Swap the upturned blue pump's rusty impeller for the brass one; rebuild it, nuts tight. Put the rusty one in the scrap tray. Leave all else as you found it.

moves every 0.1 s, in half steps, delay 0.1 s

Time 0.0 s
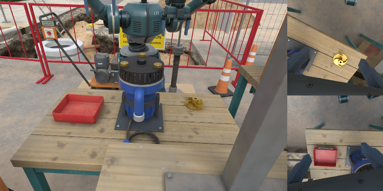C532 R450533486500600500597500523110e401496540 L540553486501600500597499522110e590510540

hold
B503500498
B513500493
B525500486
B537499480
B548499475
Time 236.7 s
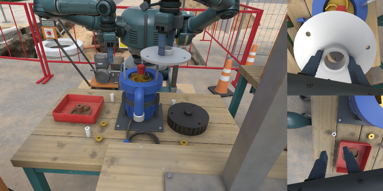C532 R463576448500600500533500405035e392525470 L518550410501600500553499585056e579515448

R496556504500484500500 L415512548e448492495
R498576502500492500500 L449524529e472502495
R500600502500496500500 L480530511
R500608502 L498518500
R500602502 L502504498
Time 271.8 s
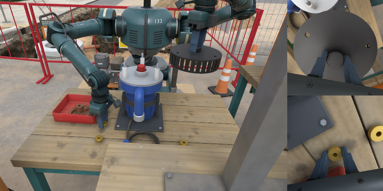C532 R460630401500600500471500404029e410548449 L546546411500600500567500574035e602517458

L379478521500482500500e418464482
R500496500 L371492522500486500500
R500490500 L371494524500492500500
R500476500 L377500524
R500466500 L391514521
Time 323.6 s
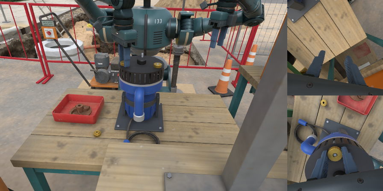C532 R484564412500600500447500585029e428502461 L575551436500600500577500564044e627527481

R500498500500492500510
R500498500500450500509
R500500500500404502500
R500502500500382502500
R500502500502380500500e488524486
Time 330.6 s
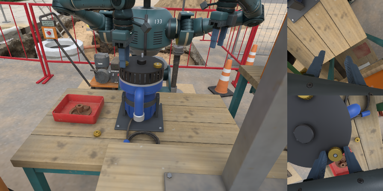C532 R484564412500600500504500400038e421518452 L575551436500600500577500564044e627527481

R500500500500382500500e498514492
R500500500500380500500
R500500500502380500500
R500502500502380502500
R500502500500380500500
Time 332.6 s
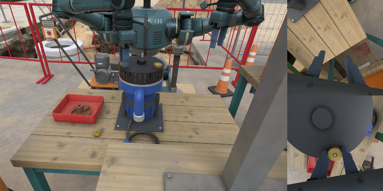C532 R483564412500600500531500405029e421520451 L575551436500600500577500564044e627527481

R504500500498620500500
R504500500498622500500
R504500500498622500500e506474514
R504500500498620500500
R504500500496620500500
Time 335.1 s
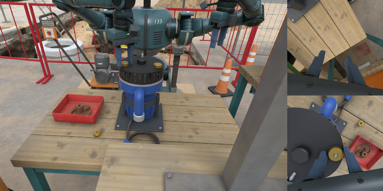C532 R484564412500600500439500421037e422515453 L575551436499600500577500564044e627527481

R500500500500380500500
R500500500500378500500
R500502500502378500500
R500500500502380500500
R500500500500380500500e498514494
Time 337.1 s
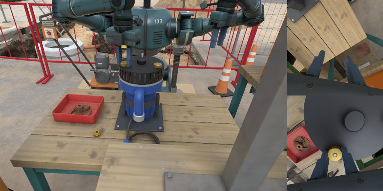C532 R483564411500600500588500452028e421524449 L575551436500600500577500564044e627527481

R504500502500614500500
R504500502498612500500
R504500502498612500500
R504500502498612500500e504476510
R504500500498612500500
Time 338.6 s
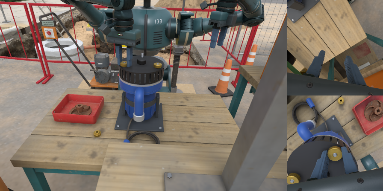C532 R484564412500600500418500558028e426506459 L575551436500600500577500564044e627527481

R500498500500610500500
R500498500500590500500
R498498500500568500500e514480512
R500498500500536500500
hold
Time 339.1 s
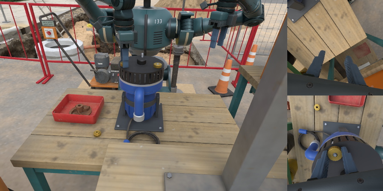C532 R484564412500600500476500597027e429501462 L575551436500600500577500564044e627527481

hold
R500498500500528500500
R498498500500558500500
R498498500498572500500
R500498500498568500500
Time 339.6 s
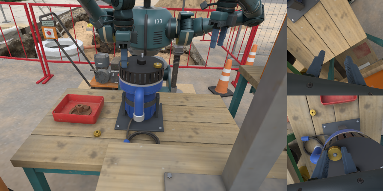C532 R484564412500600500501500600027e430500462 L575551436500600500577500564044e627527481

R500498502500544500500
R500498502500520500500
hold
hold
R500500500500502500510
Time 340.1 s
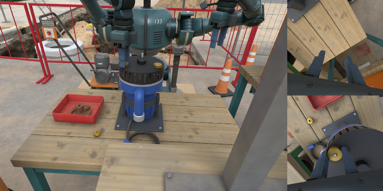C532 R484564412500600500527500596028e431497464 L575551435500600500577500564044e627527481

R500500502500502500509
hold
R500500500
R500500498500492500500
R500500500502456500500
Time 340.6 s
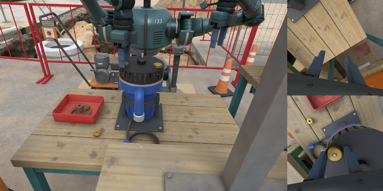C532 R484564412500600500527500596037e431497464 L575551436500600500577500564044e627527481

R500500500502416500500
R500500500500398500500
R500500500500396500500
R500500500500396502500e488520486
R500502500500396500500
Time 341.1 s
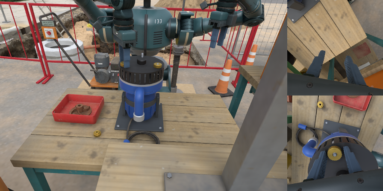C532 R484564412500600500442500581037e427504460 L575551436500600500577500564044e627527481

R500502500502396500500
R500500500502402500500
R500500500500438500500
R500500500500476500500
hold
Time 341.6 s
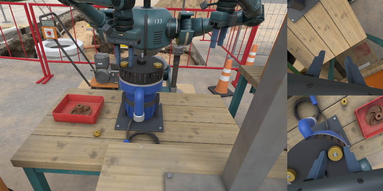C532 R484564412500600500404500528037e424508457 L575551436500600500577500564044e627527481

R500500500500500500462
R500500500
hold
hold
hold
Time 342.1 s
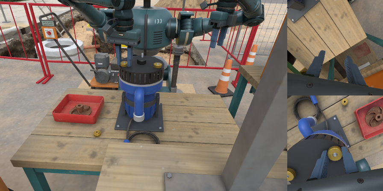C532 R484564412500600500404500527028e424508457 L575551436500600500577500564044e627527481

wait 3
R502500500498530500500
R502500500498560500500e510482510
R502500500500572500500
R500500500500568500500
R500500500500550500500
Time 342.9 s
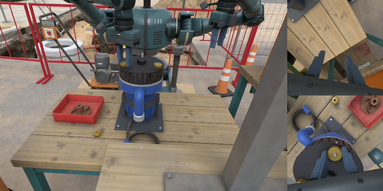C532 R484564412500600500426500568028e426505459 L575551436500600500577500564044e627527481

R500500500500534500500
R500500500500528500500
R500500500500490500500
hold
hold
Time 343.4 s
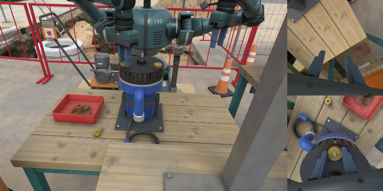C532 R484564412500600500432500573027e426505459 L575551436500600500577500564044e627527481

hold
hold
R500498500500500500517
hold
hold
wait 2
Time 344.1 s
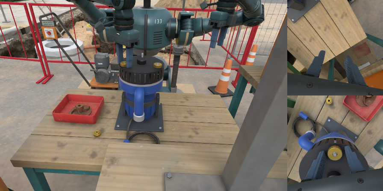C532 R484564412500600500432500573044e426505459 L575551436500600500577500564044e627527481

R500498500
R500490500
R500478500
R500468500
R496462498498496500500
R477460481490476496500
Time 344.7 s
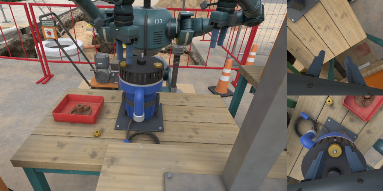C532 R484559412500600500431500573044e427503460 L575551436500600500577500564044e627527481

R455460465482454491500
R441472456480442487500
R441488456480440487500
R441504454478440487500
R443518456478440489500
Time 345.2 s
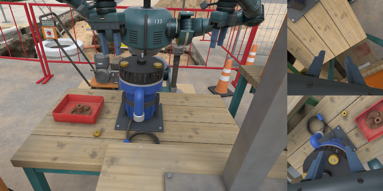C532 R473551403511599487409515539044e414507463 L575551436499600500577501564044e627527481

R447534458478440489500e442548508
R455546463478442487500
R461556467478442487500
R469562471476440489500
R477566477476440489500
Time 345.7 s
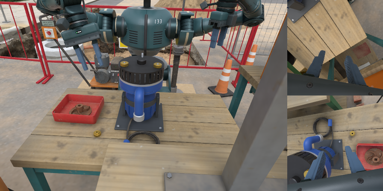C532 R458563392534592479407529476044e396525464 L575551436499600500577501564044e627527481

R483570481478440487500
R486574484478440487500
R490574488478442487500
R492576492478440489500
R494578494476440489500
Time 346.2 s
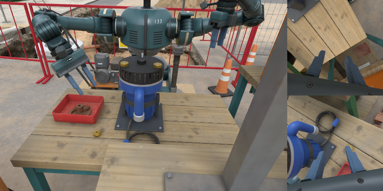C532 R454582387555582485439528426044e392543463 L575551436499600500577501564044e627527481

R500576496476440487500
R500576498478440487500e523550477
R502578498478440487500
R502578500478440489500
R504578502476440489500
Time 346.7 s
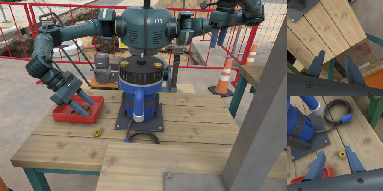C532 R454603386567574503490513401044e399557456 L575551436500600500577500564044e627527481

R504572504478444489500
R502546502486466492500
R502516500494488498500
R500500500
hold
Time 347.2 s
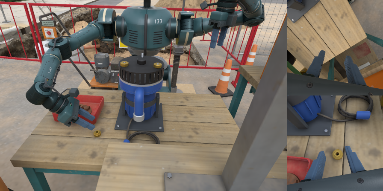C532 R454615387569571516523500403044e408564451 L575551436500600500577500564044e627527481

hold
hold
R504520500
R508540502
R512552504
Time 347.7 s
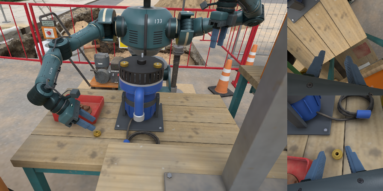C532 R455618387569571516523500403044e408565451 L575551436500600500577500564044e627527481

R510546502500500500500
R506528500
hold
R500500500
hold
hold
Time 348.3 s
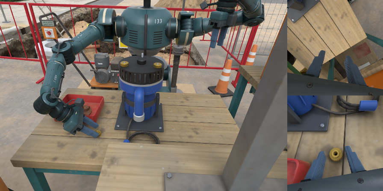C532 R457626387569571516523500403044e411569451 L575551436500600500577500564044e627527481

R500504500
R502506500
R504508500
R504508500
R504508502
R502508502
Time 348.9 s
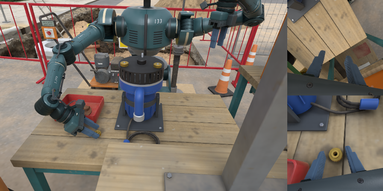C532 R457628387569571516523500403044e411570451 L575551436500600500577500564044e627527481

R500506500
hold
hold
hold
R500500500500500500460
R500500500500500500460
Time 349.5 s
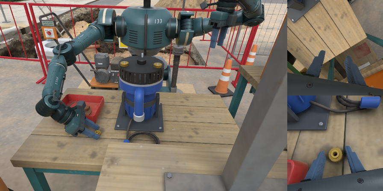C532 R457629387569571516523500403044e412571451 L575551436500600500577500564044e627527481

R500500500500500500460
hold
hold
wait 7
R500488500
R500468500
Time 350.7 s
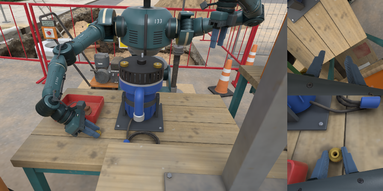C532 R457629387569571516523500403028e411570451 L575551436500600500577500564044e627527481

R500452500
R500448500
R502450500
R500450500
R490464498500502512500
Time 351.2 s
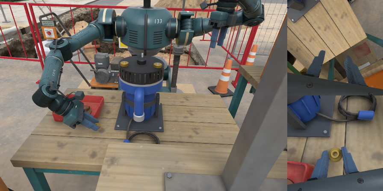C532 R458617387569571516523500403028e408565451 L575551436500600500577500564044e627527481

R472486495499506536500e490452502
R458502495496510554500
R452506495496510560500
R452506495496510560500
R454502495496510560500
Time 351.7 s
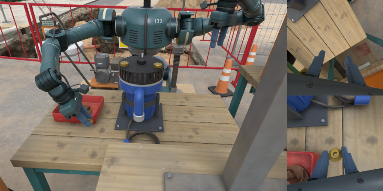C532 R449614386536593511515506401028e406552451 L575551436500600500577500564044e627527481

R452500497496510560500
R452500497496510560500
R452498497496510560500
R454496497496510560500
R454494497496510560500
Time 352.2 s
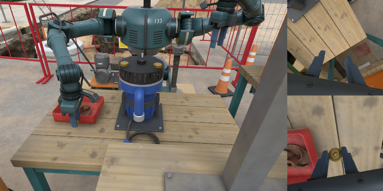C532 R436614385482598507501507400028e415544447 L575551436500600500577500564044e627527481

R454492497496510560500
R454490497496508560500
R456490497496510560500
R466502499497508548500
R484520500
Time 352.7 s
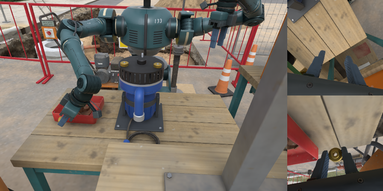C532 R424613385434574508489501401028e429545442 L575551436500600500577500564044e627527481

R496536502500500506500
R500542500
R502542500
R502540500e504532500
R500530500
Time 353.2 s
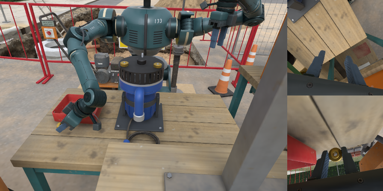C532 R423622385429570508488500401028e431553441 L575551436500600500577500564044e627527481

R500516500
hold
hold
hold
R500502502
R500506502
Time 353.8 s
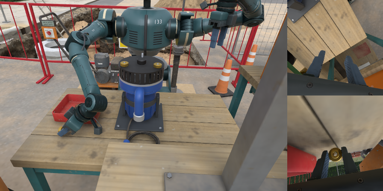C532 R423626385429570508488500401028e432555441 L575551436500600500577500564044e627528481

R500510500
R500512498
R500510500
R500510500
R500510500
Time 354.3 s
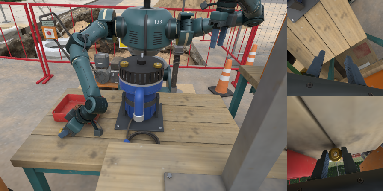C532 R423628385430570508488500401028e432557441 L575551436500600500577500564044e627528481

R500510500
R500510500
R500500500
hold
hold
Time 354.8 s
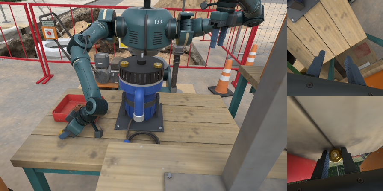C532 R423629385429570508488500401027e433557441 L575551435500600500577500564044e627528481

hold
hold
hold
R500498500500500500517
hold
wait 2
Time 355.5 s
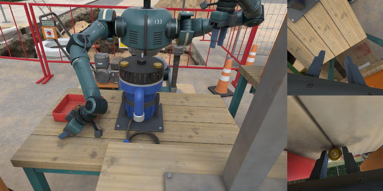C532 R423629385430570508488500401041e433557441 L575551436500600500577500564044e627528481

hold
R500498500
R504484500
R506468500
R508462498
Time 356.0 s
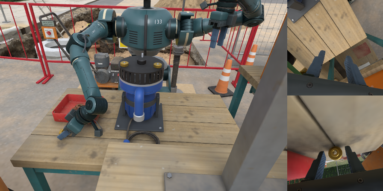C532 R423627385429570508488500401044e432555441 L575551436500600500577500564044e627528481

R508462498
R510462498
R508466500500500494500
R500484502499500474500
R490500502495502454500
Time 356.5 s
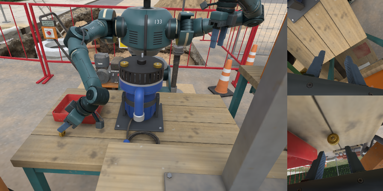C532 R425617385433573508489500401044e428548442 L575551436499600500577500564044e627528481

R488508502494502444500
R490506502494500440500
R492504502494500440500
R492504500494500440500
R490504502494500440500
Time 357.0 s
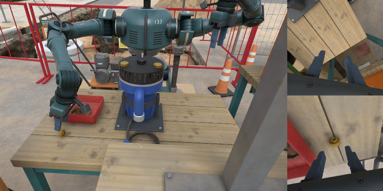C532 R423618385473596503488500401044e409546450 L575551436499600500577501564044e627528481

R492502502494500442500
R492498502494502440500
R492496502494502440500
R490496502494500442500
R490494502494500442500
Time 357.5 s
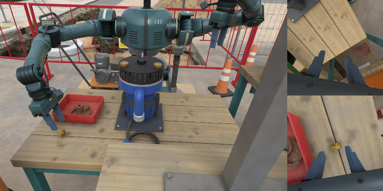C532 R420617385534594496488500401044e393556462 L575551436499600500577501564044e627528481

R490492502494500440500
R492492502494500444500
R496496500495500466500
R500498500498500488500
hold
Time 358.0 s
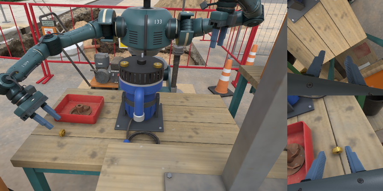C532 R418615385570571491488500401044e392564463 L575551436500600500577500564044e627528481

hold
hold
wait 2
R502502500
hold
hold
